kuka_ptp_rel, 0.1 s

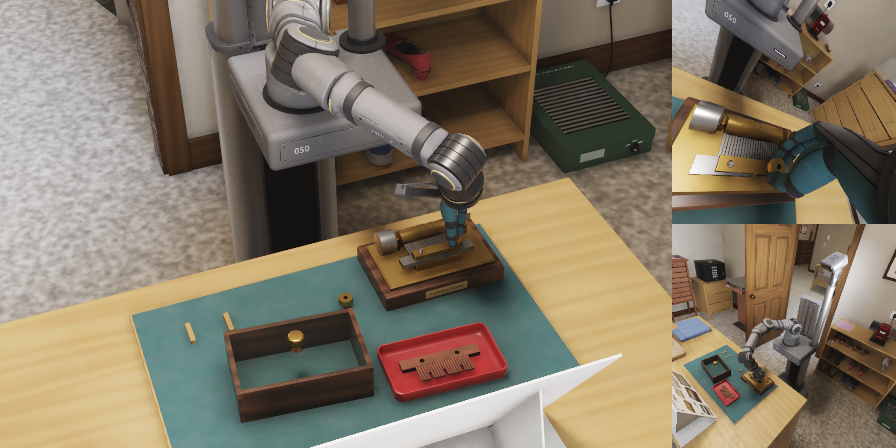R joints 22 73 69 57 -39 95 -117, 520 92 94, 12 -8 -99, -82 55 -15, 14, tips 12 27 104, 20 53 105, 5 54 105. Torso joints 558. Base. Camera 1693 -472 1221, -73 23 -65, 33 94 -3

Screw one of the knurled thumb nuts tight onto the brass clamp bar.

PTP_REL {A1 3.93, A2 -2.33, A3 -0.32, A4 6.05, A5 1.51, A6 -7.86, A7 10.52}
GRIP(0.6)
